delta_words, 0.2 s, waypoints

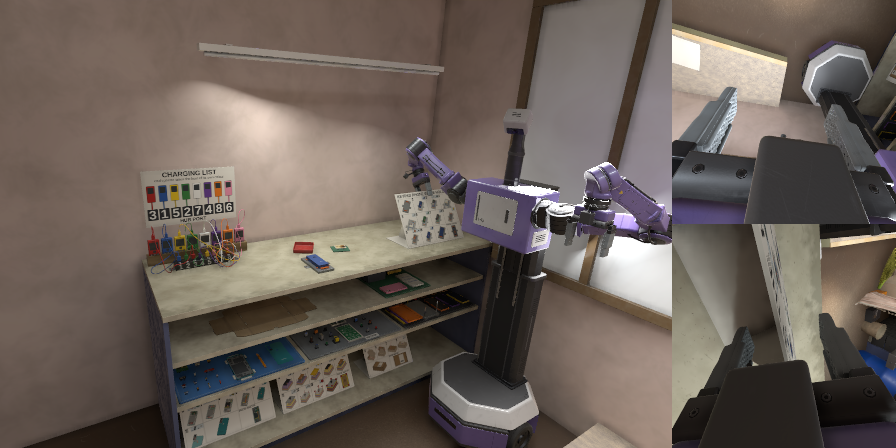R 523 513 2204, 27 86 -44, 45 -51 -73, 70. L 771 403 1132, 0 100 0, -52 0 86, 94. Base. Camera 753, 1 30 95, 100 -4 0

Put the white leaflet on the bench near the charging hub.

R right 5 down 14 near 7 tipaway 0 L right 0 B500500500
